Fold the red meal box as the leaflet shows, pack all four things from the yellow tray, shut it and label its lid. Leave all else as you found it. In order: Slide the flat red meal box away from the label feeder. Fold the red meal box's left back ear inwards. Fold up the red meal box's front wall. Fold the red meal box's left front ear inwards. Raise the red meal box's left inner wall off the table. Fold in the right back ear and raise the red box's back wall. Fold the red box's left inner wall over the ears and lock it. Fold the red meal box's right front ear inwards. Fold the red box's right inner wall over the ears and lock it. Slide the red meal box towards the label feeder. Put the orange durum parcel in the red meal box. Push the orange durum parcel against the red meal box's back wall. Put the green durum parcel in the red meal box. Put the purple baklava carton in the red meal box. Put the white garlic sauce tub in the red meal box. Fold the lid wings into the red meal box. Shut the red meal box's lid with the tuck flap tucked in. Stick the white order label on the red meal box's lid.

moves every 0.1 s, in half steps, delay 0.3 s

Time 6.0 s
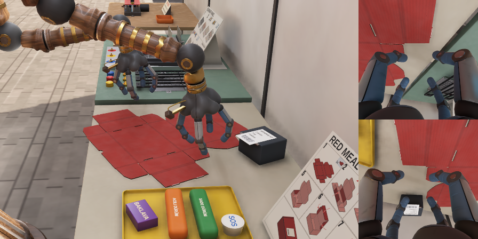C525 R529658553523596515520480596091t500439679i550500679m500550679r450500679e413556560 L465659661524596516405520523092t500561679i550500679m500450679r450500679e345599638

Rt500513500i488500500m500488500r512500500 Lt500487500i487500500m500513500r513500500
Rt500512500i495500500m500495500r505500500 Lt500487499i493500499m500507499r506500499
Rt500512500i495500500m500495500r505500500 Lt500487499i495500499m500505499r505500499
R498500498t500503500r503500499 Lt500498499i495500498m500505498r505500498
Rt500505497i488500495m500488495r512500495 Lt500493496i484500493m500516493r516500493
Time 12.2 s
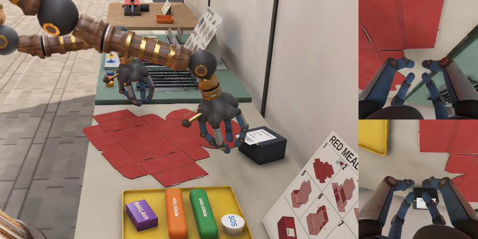C525 R544656545534593513522478595036t500472679i527500679m500527679r473500678e420560541 L466666660526595516406522525035t500528678i527500679m500473679r472500678e345599626

R492502505502498500500e506502473
R489504509e506504477
R485508509500498502500e506502475
R481512512500498504500e506500475
R481512510502498504500e506500479
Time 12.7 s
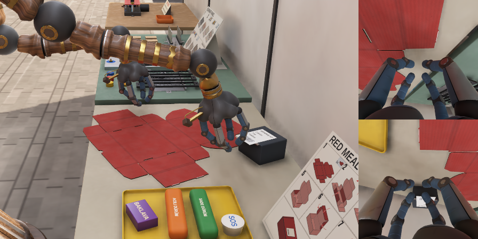C525 R545655546535593514521478595036t500472679i527500679m500527679r473500678e419563535 L466666660526595516406522525035t500528678i527500679m500473679r472500678e345599626

R479516510502498504500e504500482
R477518510502498504500e505498484
R475518510502498504500e505496486
R477516510500498504500e505496488
R477516508500498504500e505496491
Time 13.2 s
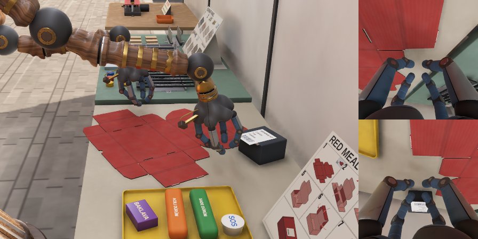C525 R540660550531594515521478595036t500472679i527500679m500527679r473500678e417566529 L466666660526595516406522525035t500528678i527500679m500473679r472500678e345600626

R479514508e505498491
R483510508500498502500e507494493
R486506503500498504500
R488504503
hold
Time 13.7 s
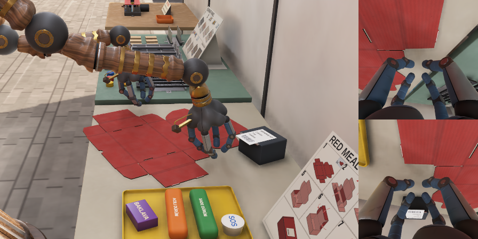C525 R534665552528595516520478596036t500472679i527500679m500527679r473500678e415569526 L466666660526595516406522525035t500528678i527500679m500473679r472500678e345599626

hold
hold
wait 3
R494496499
R494494499
hold
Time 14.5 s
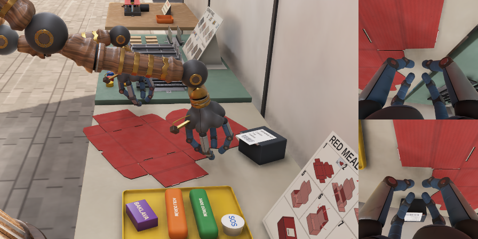C525 R533666553526595516520478596036t500472679i527500679m500527679r473500678e415569526 L466666660526595516406522525035t500528678i527500679m500473679r472500678e345599626

hold
R496502500 L498504500
R494524499 L496526498
R491546495 L494546497
R487542493 L489542493
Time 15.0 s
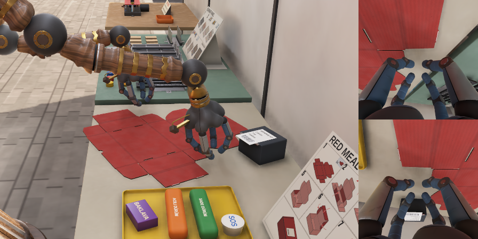C525 R533666553526595516520478596036t500472679i527500679m500527679r473500678e415570526 L466666660526595516406522525035t500528678i527500679m500473679r472500678e345599626

R483524491 L485526491
R468508485500504498500 L481510492500504500500
R452502478500508500500 L479504492500508500500t500502501
R435502474500510500500 L479502494500510500500t500503502i502501501
R427502473500512500500 L481502494500512500500t500504502
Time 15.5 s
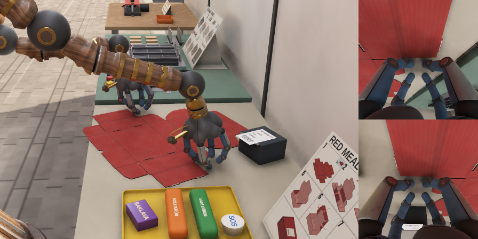C525 R531675552526595516520478596034t500474678i527500679m500527679r473500678e416568525 L465675659526595516406522525034t500526678i527499678m500473679r472500678e344600626

R421502471500514500500t500497501 L481502494500514500500i503502501
R417502471500516500500t500497502 L479502494500516500500t500505502
R415502470500516502500 L479502494500516500500t500506503i504502501
R415502470502516502500t500497502 L479502494498516500500t500506503
R417504469502516500500t500496502 L479504494498516500500t500506503i503501502
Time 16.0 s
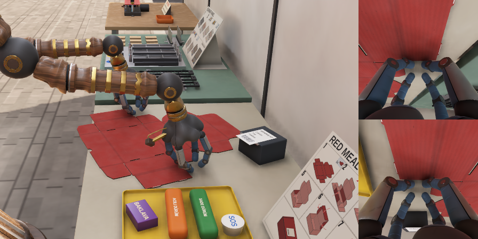C525 R515675544528595513529478593034t500474678i527500678m500527679r473500678e393587522 L460675657528595514409522534033t500525677i526499678m500473679r472500678e338601629

R415504470500516502500 L479504492500516500500
R415504470500516502500 L479504492500516500500t500507503
R415504470500516500500 L479506494500516500500
R415504470500516502500t500496501 L481506494498514500500i503501501
R421504471500514502500i502499501 L479506494498514502500t500507503
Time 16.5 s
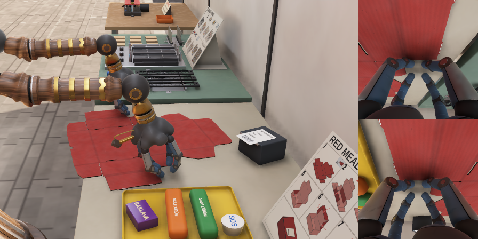C525 R492674536530595509543478588035t500473679i527500678m500527679r473500678e368598517 L456674655530595510415522548034t500526678i527500679m500473679r472500678e332602631

R436504478500512502500t500495502 L481506494500512502500i504501501
R450504484500508502500 L485506493500508500500t500508503
R465504489500506500500 L489506495498506500500
R473504492i502499501 L492506497498504500500t500508503
R484504497500502502500
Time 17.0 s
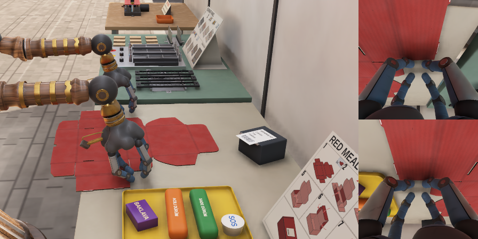C525 R472674529531595505555478581035t500473678i527500678m500527679r473500678e347602513 L451674653530595506422521559034t500526678i527500679m500473679r472500678e327602634

R492504499t500495502 L494506499
Ri503499501
Li502500501
R496500500t500492502i506499501m500503500r497500500 L498502498
R499476512t500485502i513499501m500509500r491500500 L517480488t500508503
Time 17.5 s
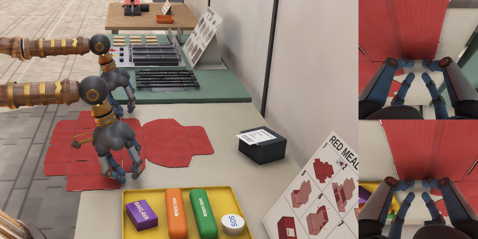C525 R467674527531595504557478579035t500473679i527500679m500527679r473500678e342602512 L451674652531595504424522561035t500527679i528500679m500473679r472500678e326602634

R497452530498500502500t500478501i520499500m500514500r486500500 L536460481496502500500t500507503i501500501
R469458559499500510500t500483499i517500500m500517501r483500501 L533466485474514502500t500499500i499500500
R433482584498500518500t500488498i515501499m500518500r482500500 L516484495452526502500t500494498i498500499
R414496596496500522500t500489499i514501500m500518500r482500500 L504496500442530501500
R410498597496500524500t500491500i512500500m500514500r486500500 L502500500440532501500t500496498
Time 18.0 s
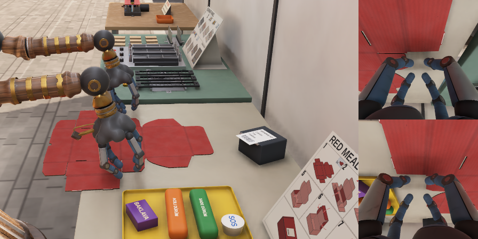C525 R466668532529596504558479579063t500454680i542499679m500537679r463500678e343602512 L456669649530595500425524562043t500535682i530500680m500473679r472500679e330602632

R416500592498498524500 L504502498442530501500e616470499
R421502585498498522500t500498500 L506502495444528501500
R427514579498500518500i501500500 L505502491452526502500
R432530572499500516500 L502500496460522502500
R449538553 L500498498474514500500
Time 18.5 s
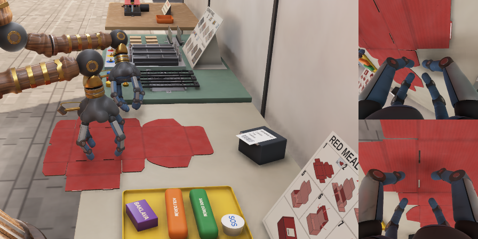C525 R444667557509600501560494580099t500440679i559500679m500558679r441500679e341602514 L457669646521580444442556559036t500528679i528500679m500473679r472500679e352598631

R472538527 L498498500492506501500
R487532507502500498500
R492520499503500490500
R492520497502500482500m501502500
R492518497502500478500i501501501 L500500498
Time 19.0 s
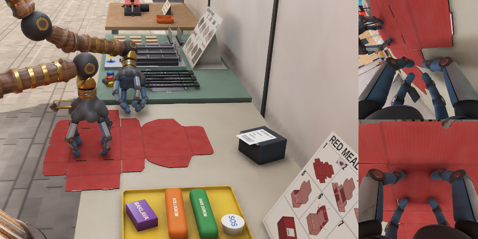C525 R431675571501600500560500580099t500440679i559499678m499558679r441500679e342602516 L458669645511563423449570550036t500528679i528500679m500473679r472500679e372589639

R492518497504500476500
R492518497504500474500i502502502
R494518497504500476500m502502501r499500501 L501498492
R496518496502500482500 L503498484
Rm502502501 L503498468
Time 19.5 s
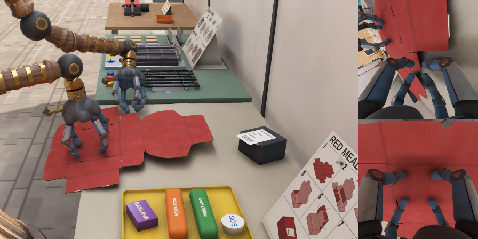C525 R430675571518598502559487580099t500440679i559499678m499559678r441500678e332602512 L457669645511563423449570551036t500528679i528500679m500473679r472500679e372589639

Ri503502502m502502501 L506498451
R504520498500502502500 L508496455500498504500
R506520497499502510500m502503501 L503492470501494510500
R506520497498500518500i504503503 L503488484501490514500
R506522499498500522500t500499501 L505490489502490518500
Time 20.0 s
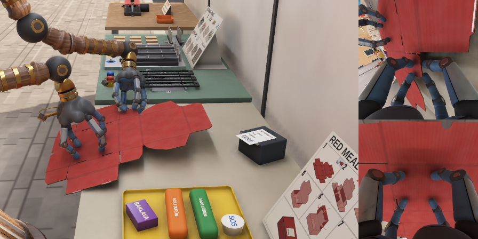C525 R429675571528596503557481580099t500441679i558499678m500559679r440500679e325602509 L459669637510564424449569551036t500528679i528500679m500473679r472500679e370590636

R506522499496502522500 L509490487504488522500
R504524498496500524500i505503502 L510492483506486524500r501499500
R502524498498500520500 L512484473510482519500
R500522498497500512500 L510472457515480513500r502498500
Ri506504501 L507470441517486507500r502498499
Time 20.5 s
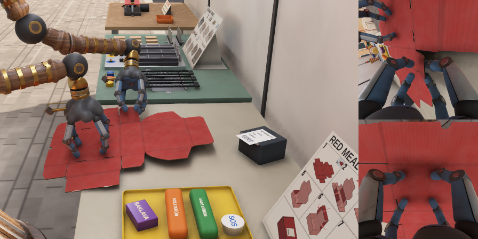C525 R430675571509600501560494580100t500440679i558499679m500559679r440500678e336603513 L460666633507567426433558547036t500528679i528500679m500473679r471501679e370590632

Ri506504502r499500501 L508476429514494503500r502498499
L509494425510498501500t500499500e485504469
R496522498500500500500t500499500 L509514427506500501500r503499499
Ri507504502 L508534437
L505548447
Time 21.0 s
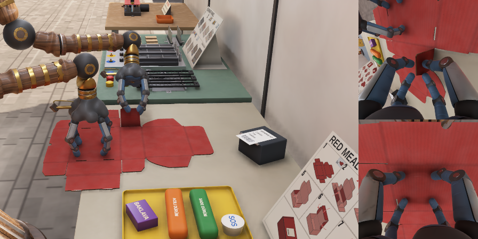C525 R431675571500600500560500580100t500441679i559500679m500560679r441500679e342602516 L463661618509578437422545544036t500528679i528500679m500473679r471500679e362594624

Rt500499500 L503526468504500500500
L501484490508500499500r499501500
Ri507504501m500503501r498500502 L497454516520500502500t500501500
L493440537535500505500
Ri508504501 L492452549547500506500
